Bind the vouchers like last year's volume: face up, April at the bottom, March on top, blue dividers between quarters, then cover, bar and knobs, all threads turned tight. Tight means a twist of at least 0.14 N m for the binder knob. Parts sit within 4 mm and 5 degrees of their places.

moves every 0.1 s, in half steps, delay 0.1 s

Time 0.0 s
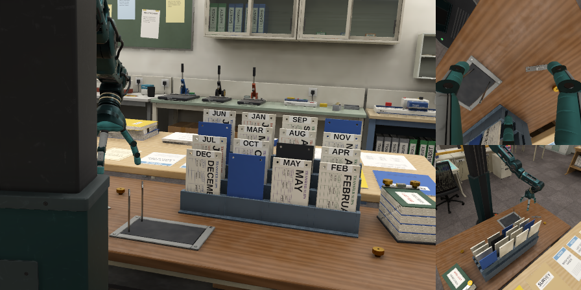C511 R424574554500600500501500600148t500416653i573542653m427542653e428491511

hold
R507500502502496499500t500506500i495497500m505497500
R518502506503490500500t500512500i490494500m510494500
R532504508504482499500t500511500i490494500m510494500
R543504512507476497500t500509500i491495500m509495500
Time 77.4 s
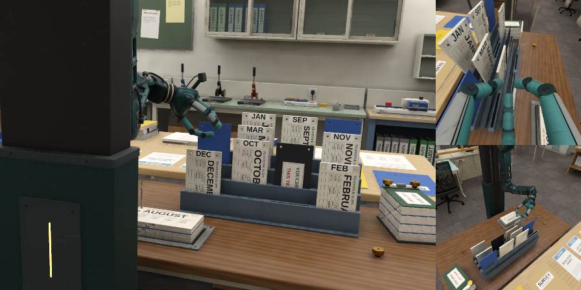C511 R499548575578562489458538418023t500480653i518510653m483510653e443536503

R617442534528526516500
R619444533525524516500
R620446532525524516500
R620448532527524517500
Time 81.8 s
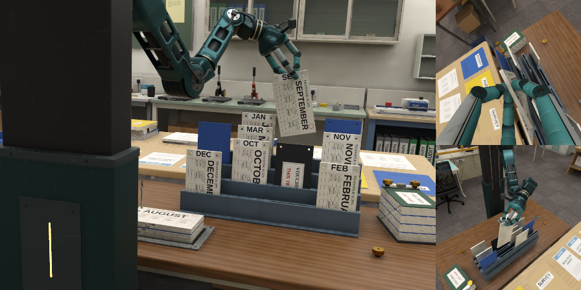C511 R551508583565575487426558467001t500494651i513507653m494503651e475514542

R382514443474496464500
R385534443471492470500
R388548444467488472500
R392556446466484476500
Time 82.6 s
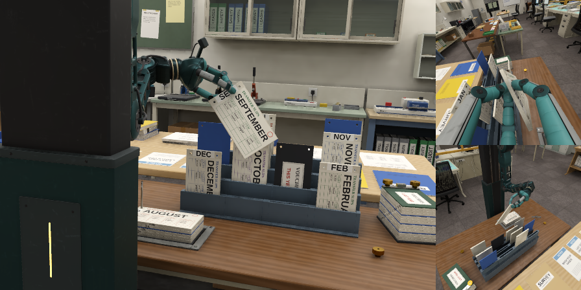C511 R504524560592535480462559428001t500494651i513507653m494503651e443536500

R401580454456478487500
R402582455456478487500
R407584457456478487500
R408584459454478488500
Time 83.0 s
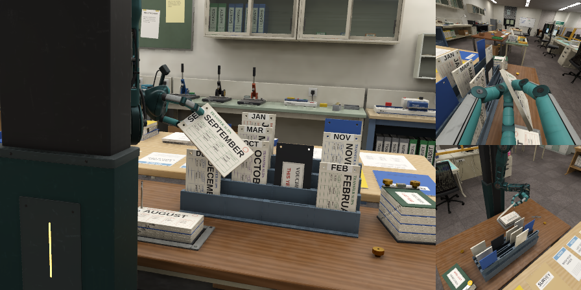C511 R483540550597520488482536409001t500494651i513507653m494503651e448535481

R410584462454478488500
R414584466454478488500
R418582468452478488500
R423578472452480488500
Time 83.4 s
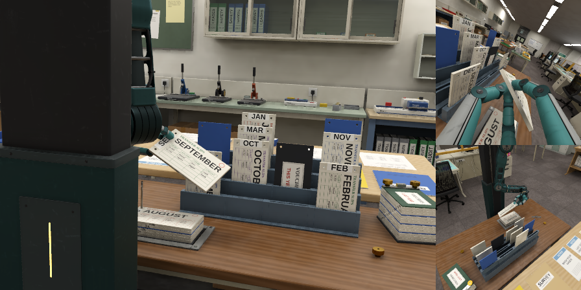C511 R464557543600508501501505400001t500494651i513507653m494503651e455535483

R431576478453482489500
R440568486454482491500
R454560494458484493500
R470554498464488493500
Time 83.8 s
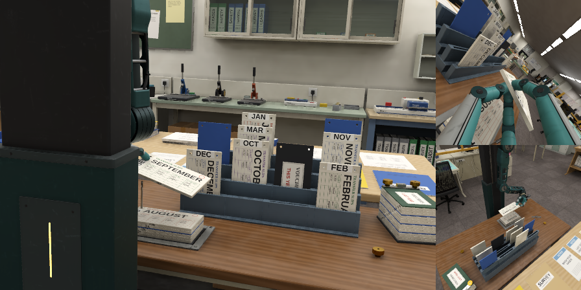C511 R449571540599502514514471405001t500494651i513507653m494503651e450536491

R484550503471492495500
R493546503479496499500
R497538503487498500500
R500522500
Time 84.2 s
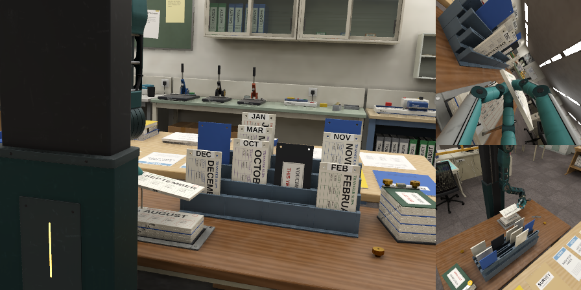C511 R446582540598502519518454413001t500494651i513507653m494503651e445536494

R500508500
hold
hold
R500500500500498500500
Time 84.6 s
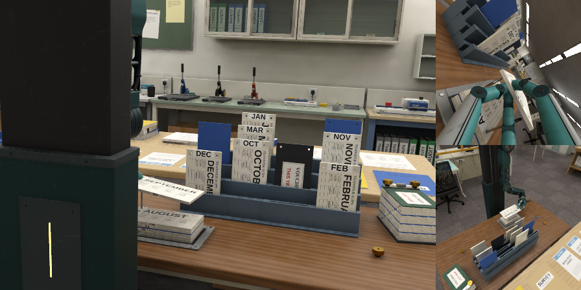C511 R446584540598502519518453414001t500494651i513507653m494503651e443536494

R500502500500494497500
R500504500501488494500
R500508500
R502510499503498500500
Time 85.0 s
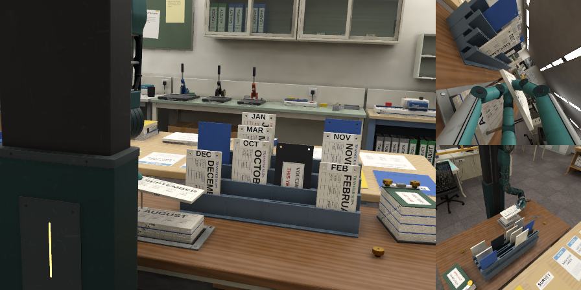C511 R446584540597500525522453415001t500494651i513507653m494503651e444536494

R500510500502500506500
R500508500501500507500
R500504500
hold
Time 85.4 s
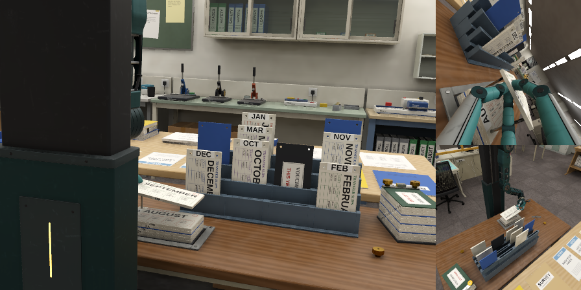C511 R446587540597504525524455414001t500494651i513507653m494503651e444536494

hold
R500514500501500502500
R500530500
R502540499500500503500
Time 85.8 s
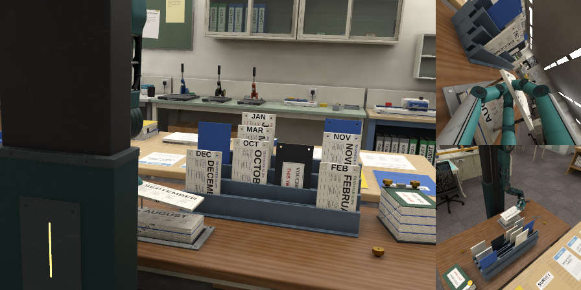C511 R446589540597504525524455414001t500494651i513507653m494503651e444536494

R502542499501500504500
R502536499501500507500
R502528499503500510500
R503516500503500513500
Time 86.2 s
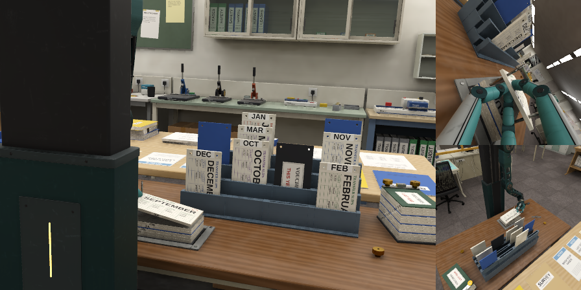C511 R446597540596508525526457414001t500494651i513507653m494503651e438536496

R503506500503500513500
R503502500504500515500
R503502500504500515500
R503502500503500513500
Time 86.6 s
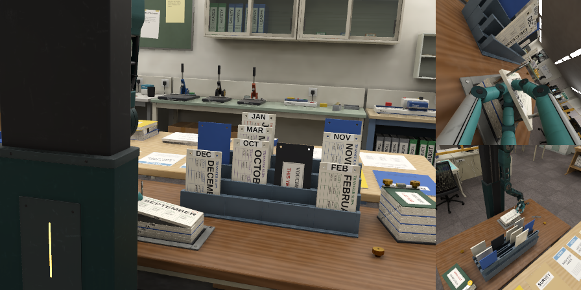C511 R446598540595516526530462413001t500494651i513507653m495503651e441536495

R502502499503500510500
R502502499503500507500
hold
hold
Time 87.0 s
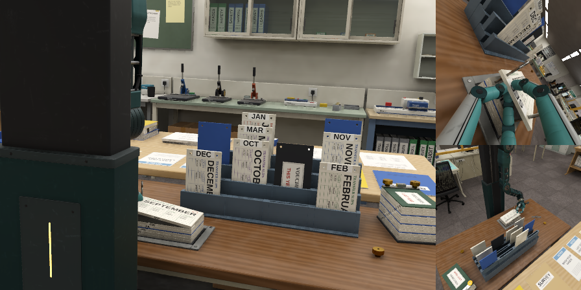C511 R446598540594522526532465412001t500494651i513507653m495503651e444536494

R490502503503500503500t500521486i469482477m525486479
R476498509t500513491i477486484m517490486
R458488515503502507500t500498498i492495494m501499496
R443472525507502512500t500488501i503502499m490506501
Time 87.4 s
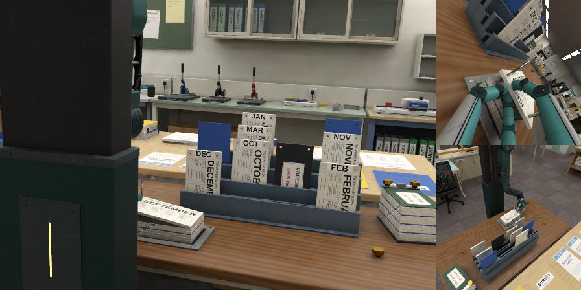C511 R444598541594523525532466412002t500493651i513508654m495503651e444536494

R448450537515510516500t500487501i505503499m489507501
R471434547521520519500i509505502
R503424552526526523500
R530422553530530522500m498501501
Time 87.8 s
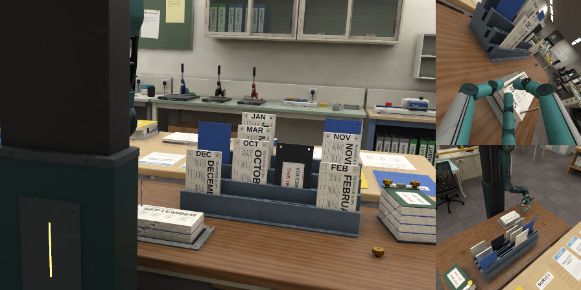C511 R435587549593533519526481405021t500481652i517510652m484509652e440536496

R545422553533532522500
R553424553533534522500
R560428552533534519500
R564428551532534518500
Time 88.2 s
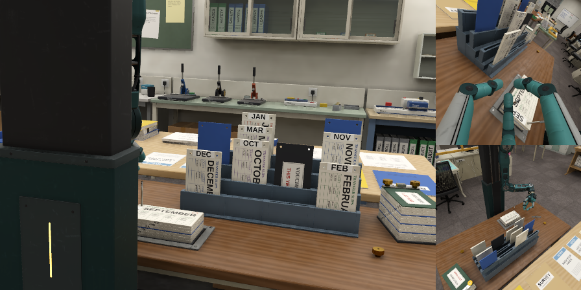C511 R445571560589546505502506400023t500480652i517510652m483510653e442536495

R569430550532534518500
R571430550533536519500
R574432551533536519500
R574434551533534519500
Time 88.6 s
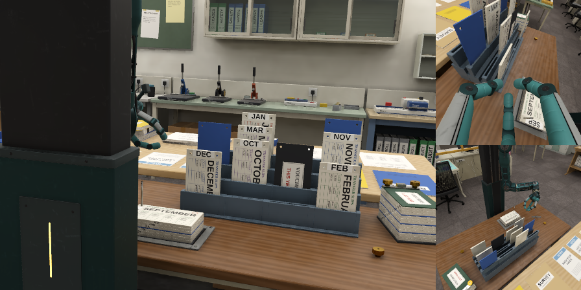C511 R460557570580559495473528408023t500480652i517510652m483510653e440536499

R573438549531534519500
R574440551531536519500
R576442549533536519500
R579448550533536519500
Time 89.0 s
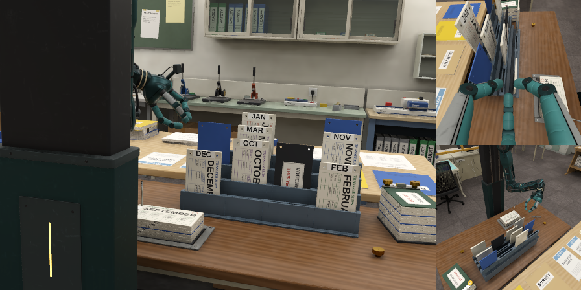C511 R475544581568572490446541427023t500480652i517510652m483510653e439535511

R579456550532536521500
R577464548531534519500
R571482543529532517500
R564504538527530517500
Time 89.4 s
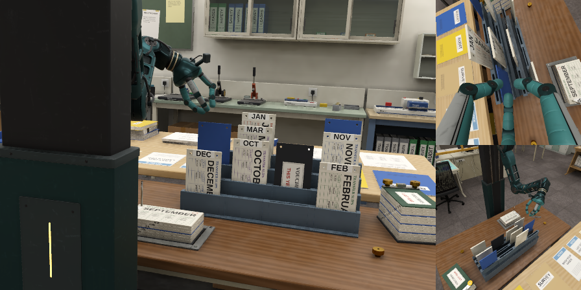C511 R492536591554584492423545455023t500480652i517510652m483510653e444529529

R548532528520522512500
R528552516512512506500
R511554507507504502500
R501546502
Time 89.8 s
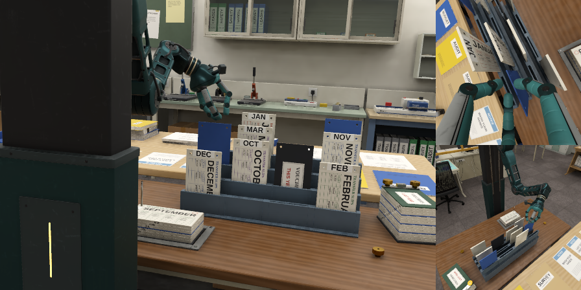C511 R500544596546589496414543472023t500480652i517510652m483510653e449526534

R499536498
R500526500
R500514500
R500504500
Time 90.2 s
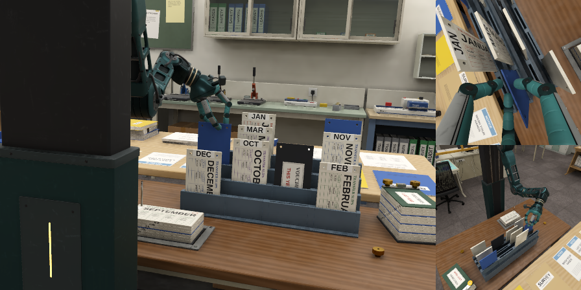C511 R500551597546589496414543472023t500480652i517510652m483510653e449528532

hold
hold
Rt500504501i496498501m505497500
hold
Rt500504500i496498500m505497500
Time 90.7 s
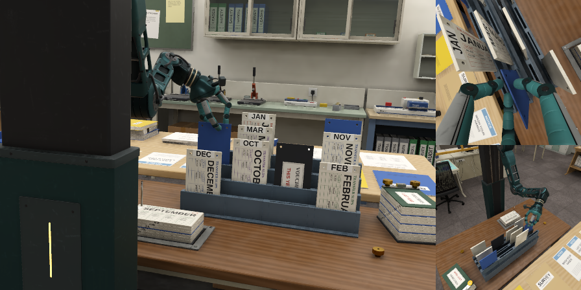C511 R500551597546589497414543472020t500482653i516509653m485509653e449528532

Rt500506500i495497500m505497500
Rt500506500i495497500m505497500
R500498500t500505500i495497500m505497500
Rt500506499i494497499m505497499
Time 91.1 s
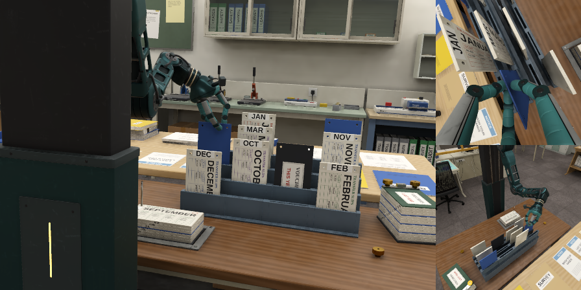C511 R500551597546589497414543472007t500488653i511506653m490506653e449528532

Rt500506499i499499499m505497499
Rm501499499
Rt500504497i491495495m508496495
Rt500512492i479488487m518490487
Rt500520486i470483478m527484478
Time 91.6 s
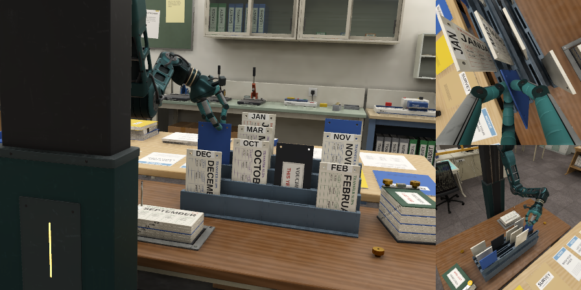C511 R500551597546589497414543472003t500492653i511507653m493504653e449528532

Rt500521486i470482476m528484477
hold
R500492500
R500476500
R501456502
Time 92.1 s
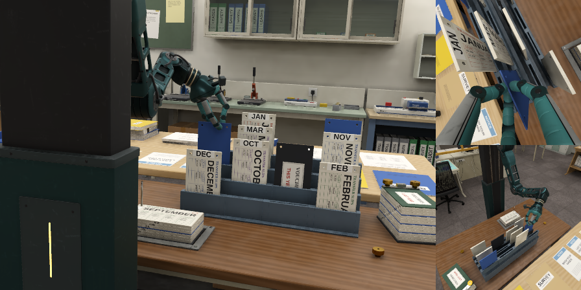C511 R500550596546589496414543472000t500493651i509505653m495503651e449528532

R500440500
R499428498
R495416497499500498500
R482408484492498493500
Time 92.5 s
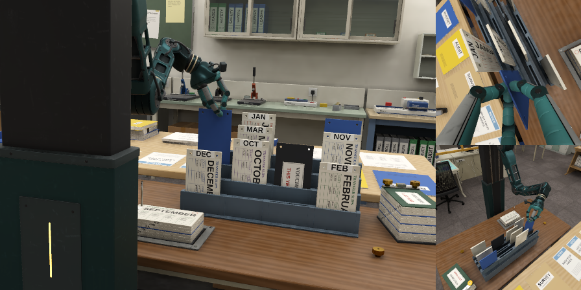C511 R500538596546589497414543472000t500493651i509505653m495503651e450526536

R461406464486494486500
R439422446478490479500
R422446432470486473500
R417482426467484468500
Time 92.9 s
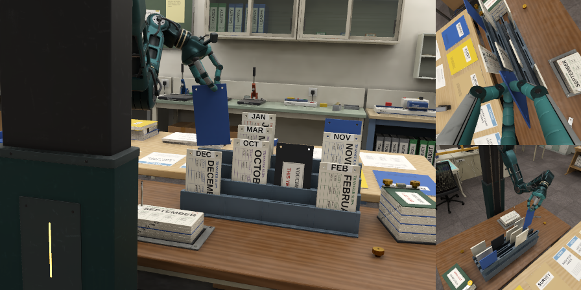C511 R493519590554584491420548464000t500494651i509505653m495503651e445524539

R421518427465482466500
R431546433465480469500
R438564439462478472500
R445572444462476474500
